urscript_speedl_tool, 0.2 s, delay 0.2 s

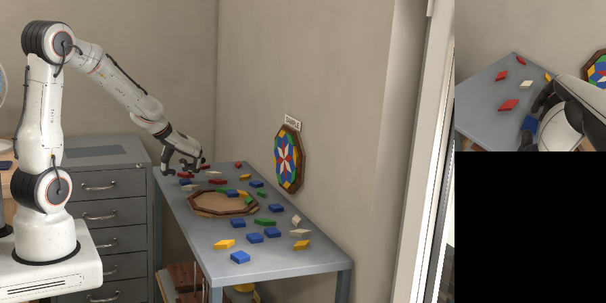R -138 588 1685, -7 98 20, 93 -1 37, 23, tips 24 35 154, 24 98 157, 9 62 105, -14 57 94, -30 55 85. Base. Camera 618, 1 28 96, 100 -3 0

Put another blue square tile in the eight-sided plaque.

speedl(in_tool([-0.037, 0.038, 0.062, 0.01, -0.01, 0.04]), a=5)
rq_move(212)
set_thumb([0.000, 0.000, 0.000])
set_index([0.000, 0.000, 0.000])
set_middle([0.000, 0.000, 0.000])
set_ring([0.000, 0.000, 0.000])
set_little([0.000, 0.000, 0.000])
set_base([0.000, 0.000, 0.00])
